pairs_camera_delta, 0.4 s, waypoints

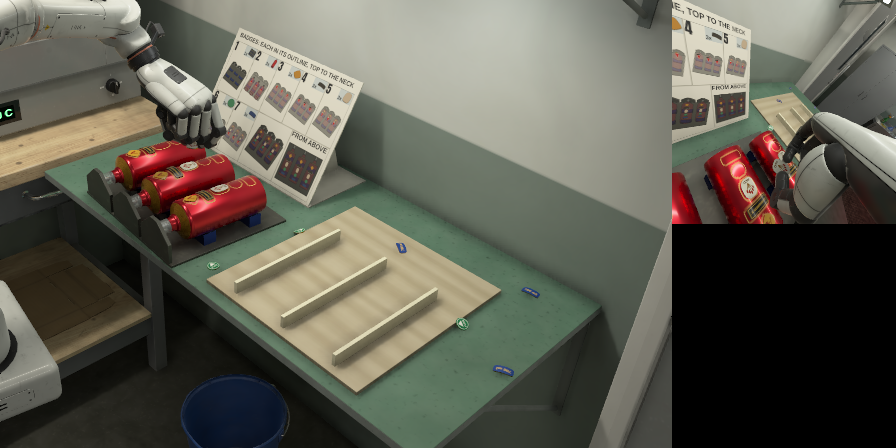R -296 -157 1634, -3 84 55, 93 22 -29, 7, tips 24 47 154, 25 87 156, 9 64 89, -15 61 80, -32 59 73. Base. Camera 949, 7 -83 -55

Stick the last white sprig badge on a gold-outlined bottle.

position x=-66 y=-19 z=+84 rotation rx=-2.2 ry=+19.1 rz=+13.5 grip=-7 thumb thumb_x=+1 thumb_y=+7 thumb_z=-3 index index_x=+1 index_y=-6 index_z=-2 middle middle_x=+0 middle_y=+0 middle_z=+1 ring ring_x=+1 ring_y=+0 ring_z=+0 little little_x=+1 little_y=+0 little_z=+1 | base forward=+0 left=+0 turn_left=+0.0
